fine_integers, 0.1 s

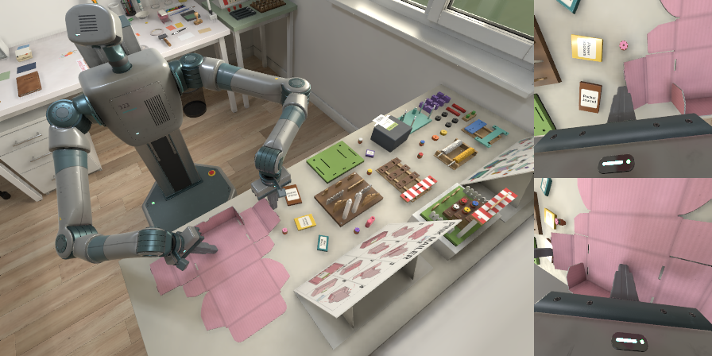R 648 -27 16, 2 51 -86, 0 -86 -51, 0. L 636 237 50, -1 2 -100, -1 -100 -2, 0. Base. Camera 1110 -31 941, -53 28 -80, 54 84 -6
64788,-2687,1559,-26006,107,-201,0,63623,23714,5043,-31244,219,89,0,0,0,0

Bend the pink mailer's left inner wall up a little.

64607,-2572,-423,-26162,101,-39,0,64004,20547,6844,-31384,248,-21,24,7,-6,-1
